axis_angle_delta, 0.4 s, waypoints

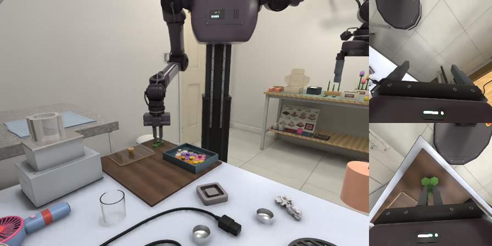R 264 -279 32, 0 0 -100, -11 99 0, 11. L 361 423 305, 0 0 -100, 0 100 0, 110. Base. Camera 1109 -116 370, -96 -5 -29, -5 100 0

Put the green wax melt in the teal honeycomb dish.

right position: 0.4 0.6 3.6; rotation: -0.01 0.01 1.00 2.5; gripper: 0.0
left position: 0.0 0.0 0.0; rotation: 0.78 -0.62 -0.05 0.1
base: 0.0 0.0 0.0
